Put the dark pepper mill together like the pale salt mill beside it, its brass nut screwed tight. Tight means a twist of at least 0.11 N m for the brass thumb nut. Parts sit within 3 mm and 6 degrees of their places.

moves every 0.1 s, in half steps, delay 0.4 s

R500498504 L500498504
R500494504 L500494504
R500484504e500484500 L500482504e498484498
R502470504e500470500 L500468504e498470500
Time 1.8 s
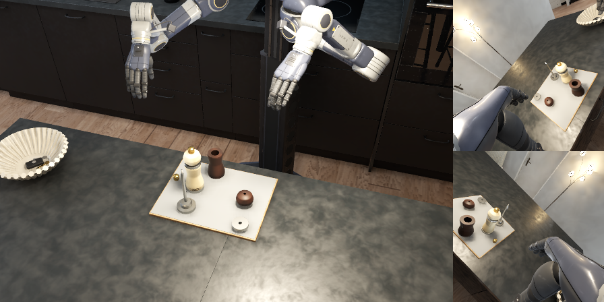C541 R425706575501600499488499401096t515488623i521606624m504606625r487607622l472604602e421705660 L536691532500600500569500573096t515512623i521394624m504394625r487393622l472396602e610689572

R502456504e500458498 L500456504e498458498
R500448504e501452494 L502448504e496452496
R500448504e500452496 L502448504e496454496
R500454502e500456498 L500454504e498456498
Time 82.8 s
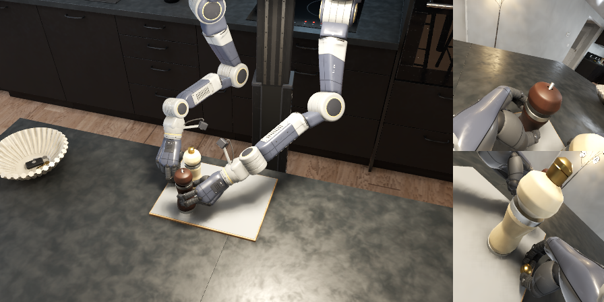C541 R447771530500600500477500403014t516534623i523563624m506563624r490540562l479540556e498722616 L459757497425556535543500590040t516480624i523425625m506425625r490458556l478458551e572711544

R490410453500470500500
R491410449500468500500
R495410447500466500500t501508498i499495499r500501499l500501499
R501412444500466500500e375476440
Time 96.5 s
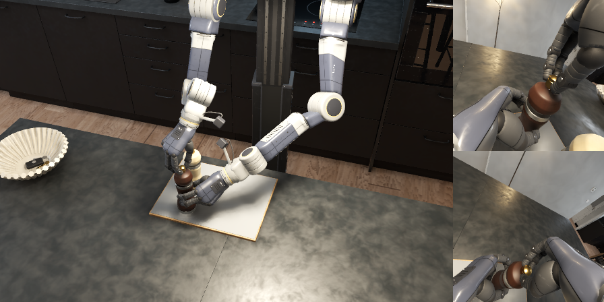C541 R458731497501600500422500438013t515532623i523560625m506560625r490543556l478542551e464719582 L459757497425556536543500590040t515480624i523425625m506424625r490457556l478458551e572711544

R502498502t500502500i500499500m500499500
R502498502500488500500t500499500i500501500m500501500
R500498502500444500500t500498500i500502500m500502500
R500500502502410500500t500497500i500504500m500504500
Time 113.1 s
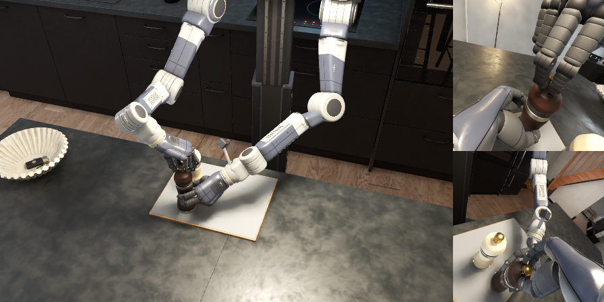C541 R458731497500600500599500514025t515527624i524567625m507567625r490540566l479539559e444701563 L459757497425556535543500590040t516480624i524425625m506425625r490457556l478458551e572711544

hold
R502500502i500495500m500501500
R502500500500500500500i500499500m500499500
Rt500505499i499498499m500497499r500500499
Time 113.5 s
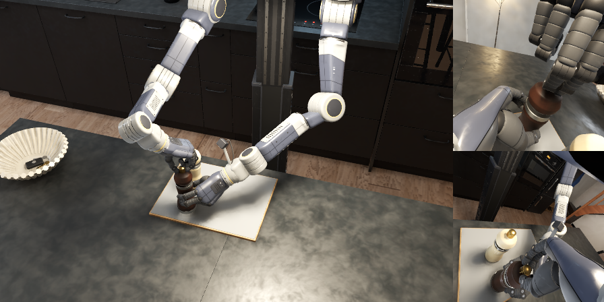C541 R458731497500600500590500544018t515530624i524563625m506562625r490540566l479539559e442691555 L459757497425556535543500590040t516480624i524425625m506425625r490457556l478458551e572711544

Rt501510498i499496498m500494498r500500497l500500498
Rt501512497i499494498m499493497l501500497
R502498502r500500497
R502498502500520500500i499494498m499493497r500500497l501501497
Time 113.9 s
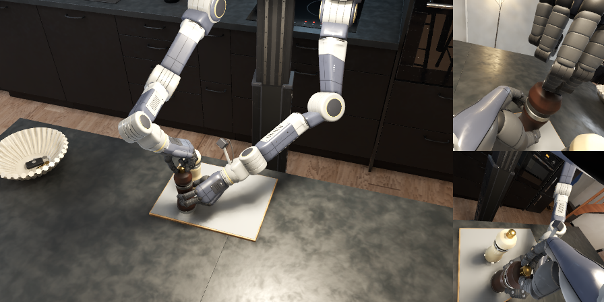C541 R458731497500600500590500543017t515528624i524560626m506561626r490540566l479539559e442692556 L459757497425556535543500590040t516480624i524425625m506425625r490457556l478458551e572711544

R502500502500560500500r500500497
R502500502500592502500t501510497r500500497l500500498e496560566
R500500504500602502500t501509498m500494498r500500497l500500498
R502500504498602500500t501510497l500500498
R502500502498602500500r500501497l500501498
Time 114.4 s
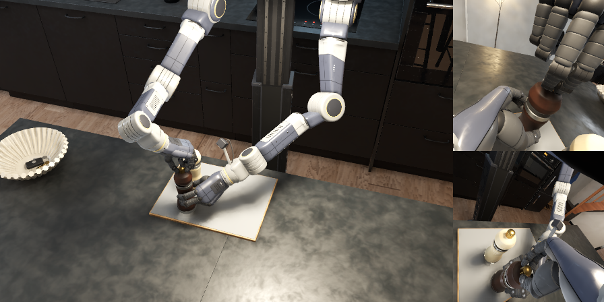C541 R458731497500600500593500537013t515531624i524559625m506560625r490540562l479539556e442693557 L459757497425556535543500590040t516480624i524425625m506425625r490457556l478458551e572711544

R502500500500604500500m500493497l500501498
R502500500500604500500
R502500502500602500500
R502500502500602500500r499501499l500501499
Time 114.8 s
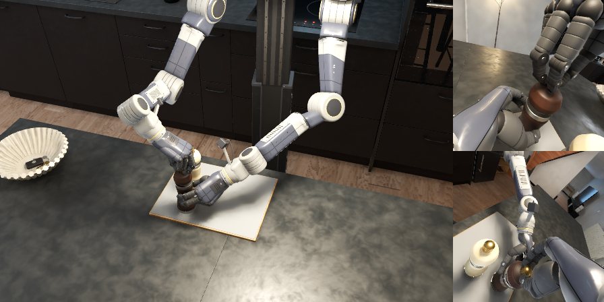C541 R458731497500600500594500465013t515531624i524559625m506560625r490540559l479540553e444707572 L459757497425556535543500590040t516480624i524425625m506425625r490457556l478458551e572711544

R502500502500602500500
R502500502500602502500
R502500502500602502500r500502499
R502500502500602500500
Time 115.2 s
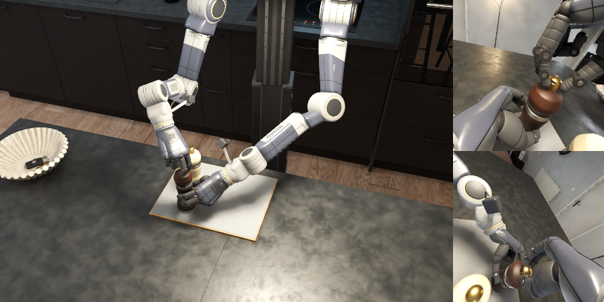C541 R458731497500600500540500409013t515531623i524559625m506560625r490541557l479541551e455718585 L459757497425556535543500590040t516480624i524425625m506425625r490457556l478458551e572711544

R502500502502604500500
R502498500502604500500
R502498500502598502500e505472428
R502498502502588502500
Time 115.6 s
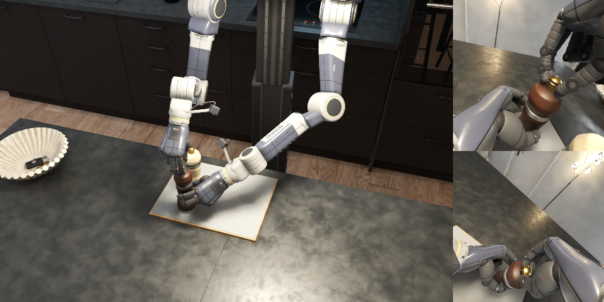C541 R458731497500600500464500407013t515531623i524559625m506560625r490542556l478542551e464721588 L459757497425556535543500590040t516480624i524425625m506425625r490457556l478458551e572711544

R502498502500578500500t501510498m500494498
R504498500500550500500t500504499i499498499m500497499e526482460
R504498502502514500500t500499500i500501500m500501500
R502498502502466500500t500498500i500502500m500502500
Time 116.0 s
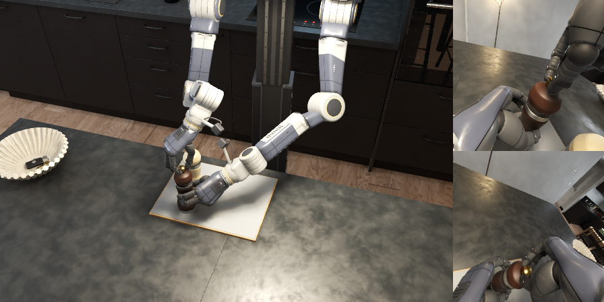C541 R458731497500600500409500459013t515531623i524558625m506560625r490543556l478542551e466717576 L459757497425556535543500590040t516480624i524425625m506425625r490457556l478458551e572711544

R500498502500424500500t500497500i500503500m500503500
R500500504500402498500t500496500i500503500m500504500
R502500504500398500500t500498500
R502498502498398500500t501500500i500504500m500504500r500499501l500499501
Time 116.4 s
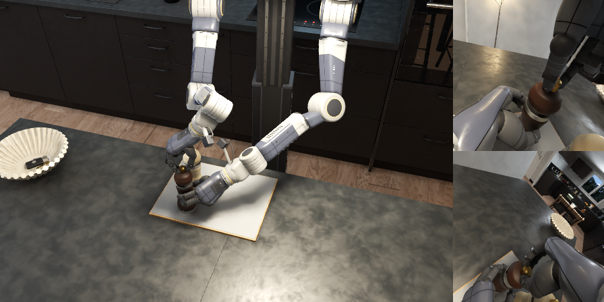C541 R458731497500600500400500495015t515530624i524559625m507561626r490543556l478542551e470714568 L459757497425556536543500590040t516480624i524426625m506425625r490457556l478458551e572711544

R502498502498396500500i500504500r500499502
R500500502500396500500t500500501r500498506l500499504
R500500502500398500500r500499504l501499504
R500498500498398498500r500498507l501499506
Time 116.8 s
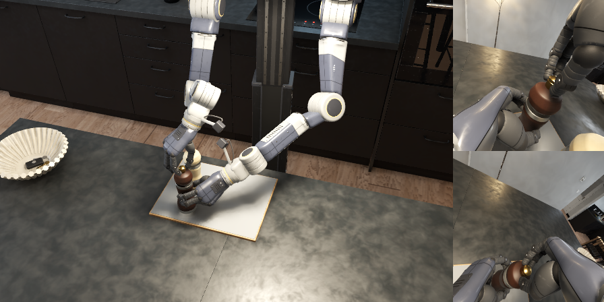C541 R458731497500600501425501434022t515527624i524563625m507565626r490543556l478542551e467720581 L459757497425556535543500590040t516480624i524425625m506425625r490457556l478458551e572711544

R500498500498398498500r500499505
R500498502500398498500l500499504
R500498502500396498500r500500502l500500502
R500498502500396498500 Lt501467489i499516497m499517495
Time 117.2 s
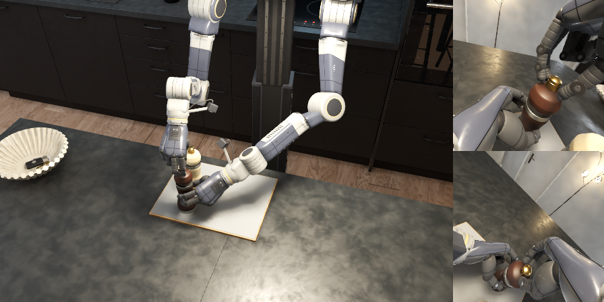C541 R458731498499600501495501400025t515527624i524567625m507567626r490541560l478540554e464721588 L459757497425556535543500590040t516480624i524425625m506425625r490457556l478458551e572711544

R500498502500398500500
R502498502500398500500
R502498502502396500500t500502500m500498500
R502496500502398500500t500505499i500499500m500498499
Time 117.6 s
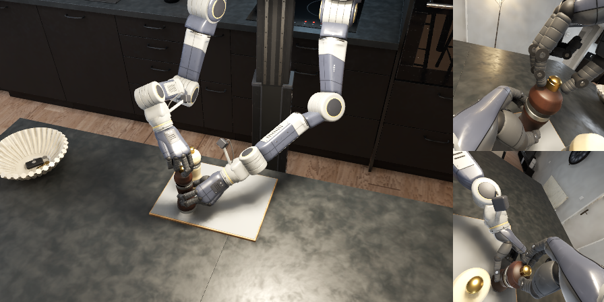C541 R458731497500600500567500426026t515527625i524567625m507567626r490540565l478539559e453715580 L459757497425556535543500590040t516480624i524426625m506425625r490457556l478458551e572711544

R502496500500402500500t500502500i500500501m500498500e487422430
R502498502500432500500t500505500i500496501m500495500
R500498502500476500500t500504500i500495500
R502498502500500500500t500505500i500493500m500495500e494492497
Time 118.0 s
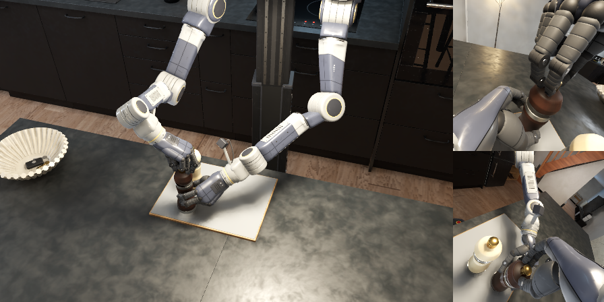C541 R458731497500600500600500496025t515527625i524567625m507567626r490540566l479539559e444702565 L459757497425556535543500590040t516480624i524426625m506425625r490457556l478458551e572711544

Rt500501500i500493500m500494500
Ri500496500m500499500
Rt500507498i499498498m500497498
Rt501513496i499497498m499496497r500500497l500500498
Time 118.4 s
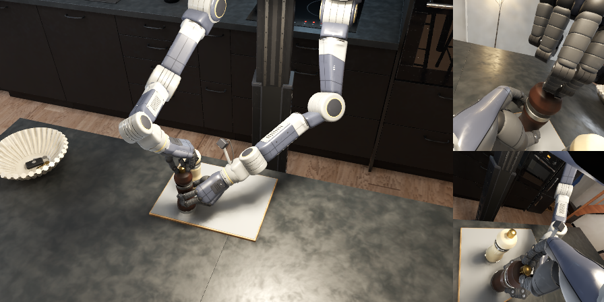C541 R458731497500600500590500544017t515531625i524564626m507563626r490540566l478539559e443692555 L459757497425556536543500590040t516480624i524426625m506425625r490457556l478458551e572711544

R502500502500528500500t501514496i499496498m499495497l501500497
R502500502498570500500t501510497i499496499r500500497
R502500504498594500500r500500497l501501498
R502500504500602500500i499495498r500500497l501501498
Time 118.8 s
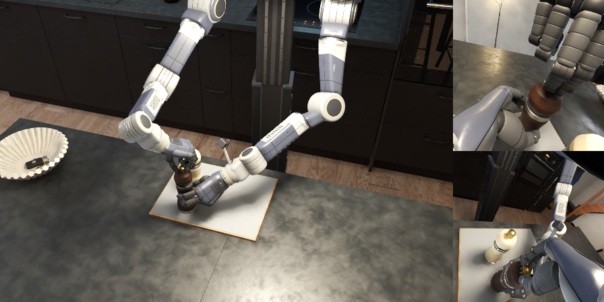C541 R458731497500600500590500543015t515531625i524560626m507561626r490540566l478539559e442691556 L459757497425556535543500590040t515480624i524426625m506425625r490457556l478458551e572711544

R504500502500604500500t501511497l500500498
R504500500500602500500t502512496i499494498m500494498r500500497l500500498
R504500502500602500500t502513496l500500498
R504500502500602500500r500501497l500501498
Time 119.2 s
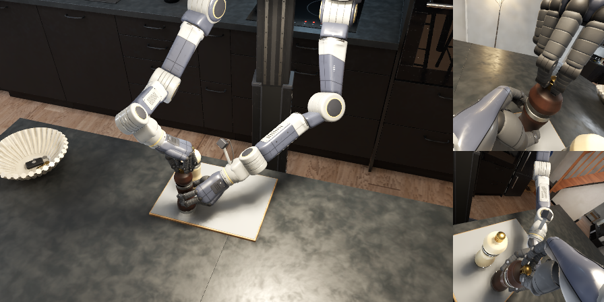C541 R458731497500600500600500500013t515533624i524561625m506561625r490540562l479540556e442701565 L459757497425556536543500590040t515480624i524426625m506425625r490457556l478458551e572711544

R504500500500602500500l500501498
R504500500500602500500t501512496
R504500500500602500500r499501499l500501499
R504500500500602502500
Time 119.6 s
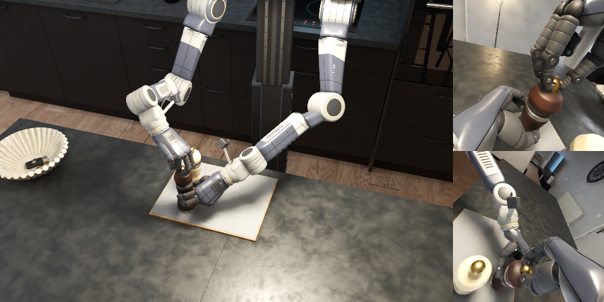C541 R458731497500600500570500428012t515534624i524561625m506560625r490540559l479540554e450714580 L459757497425556536543500590040t515480624i524426625m506425625r490457556l478458551e572711544

R504500500500602502500
R504500500502602500500i498494498r500501499l500500499
R502500500502602500500e501484446
R502500500502604502500 Lt503467489
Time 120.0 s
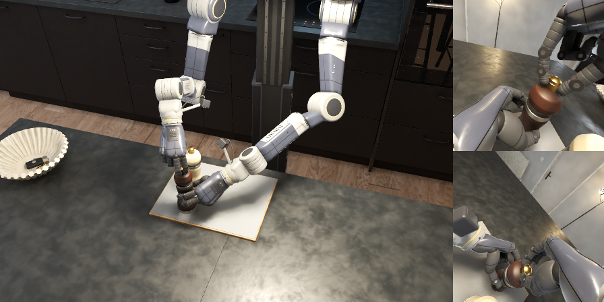C541 R458731498501600500498500400012t515534624i524561625m506560625r490541557l478541552e462721588 L459757497425556536543500590040t515480624i524426625m506425625r490457556l478458551e572711544

R502498500502598502500
R502498500502588500500
R500498502500574500500t501509497i499495498m500496498r500501500
R502498502500540500500t500503499i500498499m500499499r500501500e523484468
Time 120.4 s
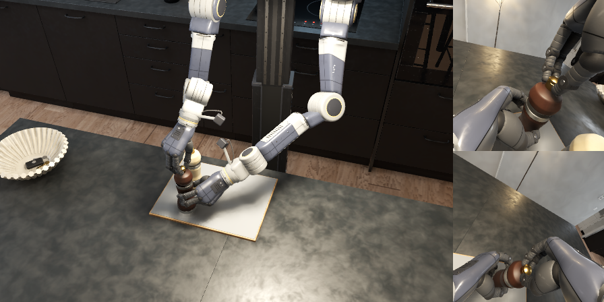C541 R458731497501600500428500430012t515534624i524561625m506560625r490542556l478542551e465720583 L459757497425556536543500590040t515480624i524426625m506425625r490457556l478458551e572711544

R502498502500502500500t500499500i500501500m500501500r500499500
R502498504500454500500t500498500i500502500m500502500r500499500
R500498504500414500500t500497500i500503500m500503500
R500498502500398500500t500496500i500504500m500504500
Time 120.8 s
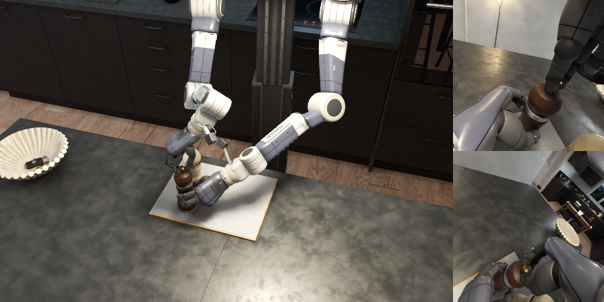C541 R458731497500600500400500490012t515533624i523560625m506560625r490542556l478542551e469714569 L459757497425556536543500590040t515480624i524426625m506425625r490457556l478458551e572711544

R502500502500398500500t500496500i500504500m500505500r500500503l501498502
R502500502500398500500r500499503l501498505
R502500502500396500500r500499507
R502498502498396500500
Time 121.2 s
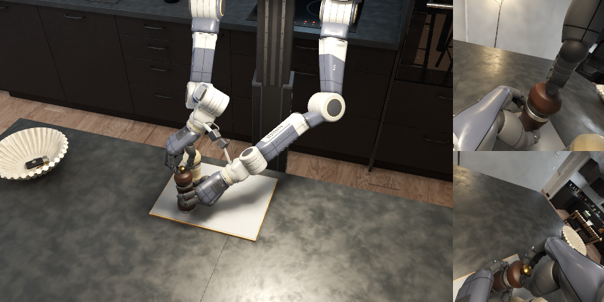C541 R458731497500600500408500462017t515531624i524563625m506563625r490542556l478542551e468717575 L459757497425556536543500590040t516480624i524426625m506425625r490457556l478458551e572711544

R500498502498398500500l500500504
R500500502500398498500r500500502l500500504
R500500502500398498500r500500502e445476469
R500498500500396498500r500500502 Lt503467489i498517496
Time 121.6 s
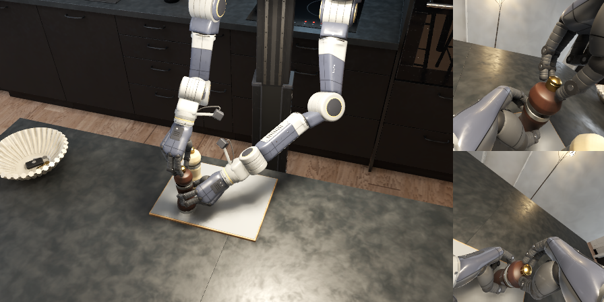C541 R458731498500600501462501407025t515527624i524567625m506568625r490541560l479539555e466721587 L459757497425556535543500590040t516480624i524426625m506425625r490457556l478458551e572711544

R500498502500396498500
R502498502500396498500
R502498502500398498500r500499501
R502498500500398500500
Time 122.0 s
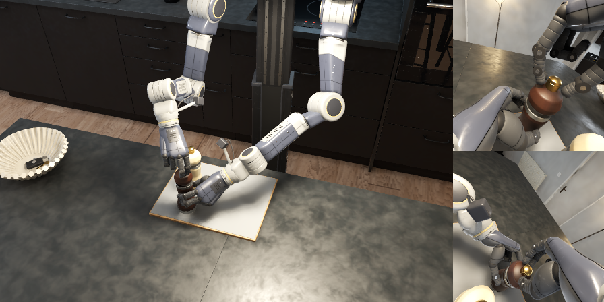C541 R458731498499600500539500408026t515527624i524567625m506568625r490541564l478539559e458719585 L459757497425556535543500590040t516480624i524426625m506425625r490457556l478458551e572711544

R502498500500398500500t500501500i500499500m501498500
R502496502500400500500t501504500r500500499
R502496502500406500500t500503500i500498500m500497500r500501500e490426433
R502498502500444500500t500504500i500496500m500495500
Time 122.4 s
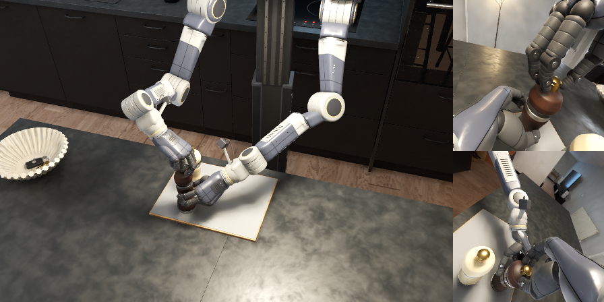C541 R458731497500600500593500463026t515527624i524567625m506568625r490541565l478540559e446709572 L459757497425556535543500590040t516480624i524426625m506425625r490457556l478458551e572711544

R502498502500486500500t500504500
R502498502500502500500i500496500m500495500
Rt500499500i500496500m500495500
Ri500496500m500499500
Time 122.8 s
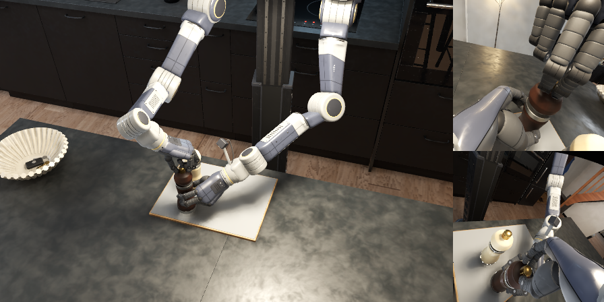C541 R458731497500600500593500538022t515529624i524566625m507566625r490540566l478540559e442693557 L459757497425556535543500590040t516480624i524426625m506425625r490457556l478458551e572711544

Ri500496501
Rt500503499i499500500m500498499
Rt500508499i499498499m500495499r500500499l500500499
R502500502500504500500r500500497l500500497
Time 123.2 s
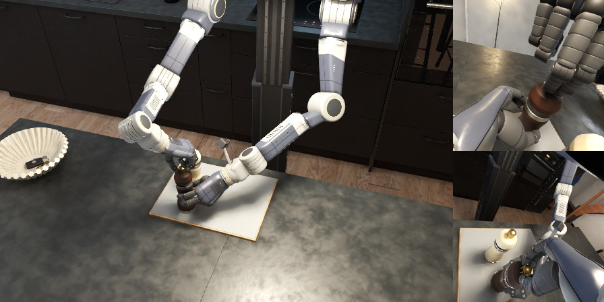C541 R458731497500600500590500543016t515530625i524561625m507561626r490541566l478540559e442692556 L459757497425556535543500590040t516480624i524426625m506425625r490457556l478458551e572711544

R502500502500536500500t500507498i500497498m499495498l501500497
R502500502500576500500t501508498i500497499r500500497
R502500502500598500500t501509497i500496499m499494497r500500497l501501498
R502500502500602500500t501511497i499496499l500500498
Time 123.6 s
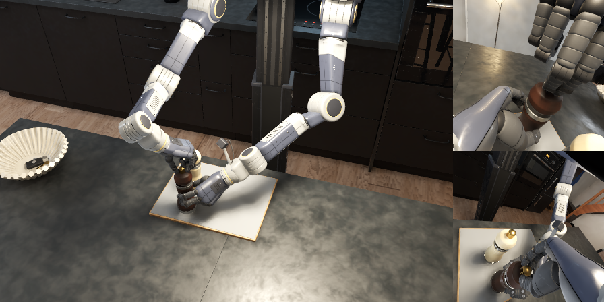C541 R458731497500600500590500543015t515531624i523560625m507560626r490541566l478540559e442692556 L459757497425556535543500590040t516480624i524426625m506425625r490457556l478458551e572711544

R502500502500602500500t501512496m500493497r500500497l500500498
R502500502500604500500i499495498r500500497l500500498e534558569
R502500502500604500500l500501498
R502500502500602500500r500501497l500501498
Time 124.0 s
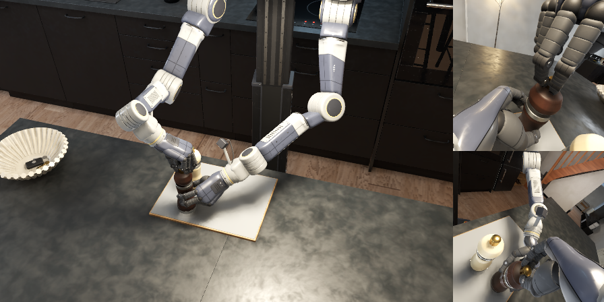C541 R458731497500600500599500486013t515531624i524559625m506560625r490541562l479540556e443702566 L459757497425556535543500590040t516480624i524426625m506425625r490457556l478458551e572711544

R502500502500602500500l500501498
R504500502500602502500
R504500502502602502500r499501499l500501499
R504500502502602500500
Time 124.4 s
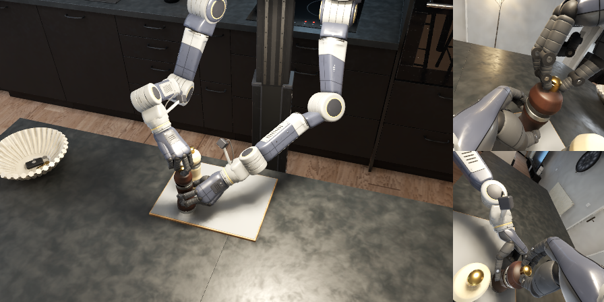C541 R458731497500600500559500419013t515532624i524559625m506560625r490541559l479540553e450715581 L459757497425556535543500590040t516480624i524426625m506425625r490457556l478458551e572711544

R502500502500602500500
R502500502500602502500
R504500500502602502500
R504498500502604500500
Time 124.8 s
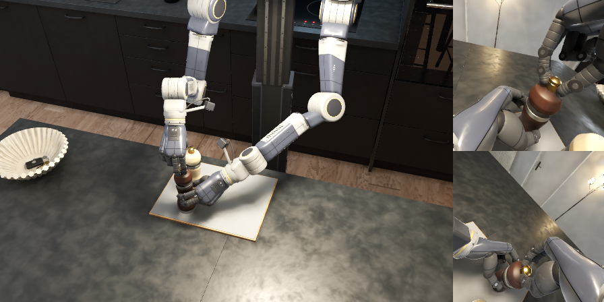C541 R458731497500600500485500401013t515532624i524559625m506560625r490542557l478542551e462721588 L459757497425556535543500590040t516480624i524426625m506425625r490457556l478458551e572711544

R502498500500600500500
R502498500500592500500
R504498502502566500500t501506499i499498500m500496499
Rt501500500i500501500m500499500
